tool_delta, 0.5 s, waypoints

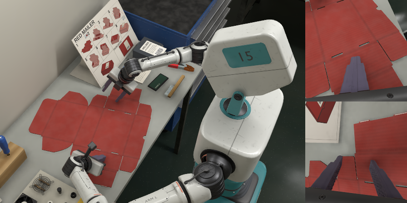R -108 1436 1195, -37 91 20, 80 42 -43, 65. L -126 1458 864, 32 74 59, 88 0 -48, 0. Base. Camera 1477, 4 78 63, 100 -6 0

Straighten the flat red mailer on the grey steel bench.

R504530500500500500500 L494505501500499500500 B500500500
